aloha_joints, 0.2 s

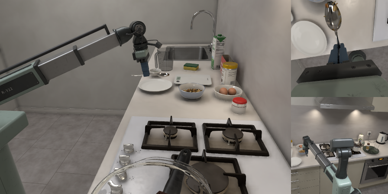R joints -24 109 154 162 -4 -101 -157, 787 319 139, 15 0 -99, 0 -100 0, 8. Camera 951 -730 502, -15 90 -42, 99 14 -4
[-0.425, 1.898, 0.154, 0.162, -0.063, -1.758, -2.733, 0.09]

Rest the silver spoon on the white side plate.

[-0.493, 1.870, 0.165, 0.172, -0.062, -1.730, -2.733, 0.00]
